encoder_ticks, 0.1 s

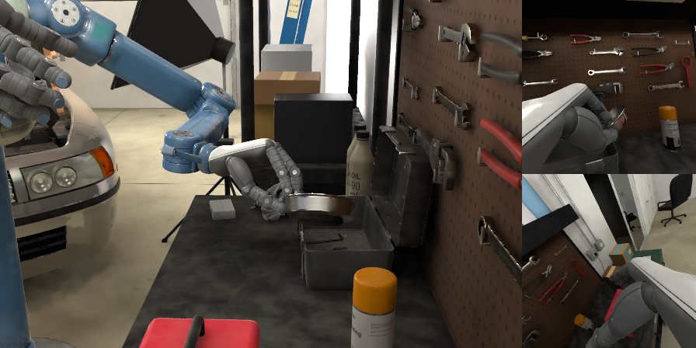R joints 57 26 -29 113 38 -86 102, 823 -66 504, 36 78 -51, 86 -49 -15, 136, tips 21 -16 175, 30 148 177, 6 149 178, -18 150 173, -40 147 146. L joints 20 56 -43 122 151 72 -64, 759 385 187, 79 1 -61, -47 -63 -62, 0, tips 21 -54 175, 27 -75 178, 5 -70 176, -17 -74 171, -39 -73 154. Torso joints 392. Camera 1545 -371 596, -71 63 -31, 66 75 -1
2700,2344,1720,3332,2477,1066,3208,136,21,-16,175,30,148,177,6,149,178,-18,150,173,-40,147,146,2272,2688,1561,3431,3763,2869,1319,0,21,-54,175,27,-75,178,5,-70,176,-17,-74,171,-39,-73,154,392

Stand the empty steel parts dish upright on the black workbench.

2700,2345,1720,3332,2477,1066,3208,136,21,-15,175,30,148,177,6,149,178,-18,150,173,-40,147,146,2320,2715,1508,3425,3790,2770,1198,0,23,-85,162,28,-50,167,6,-65,173,-17,-73,170,-39,-73,154,392
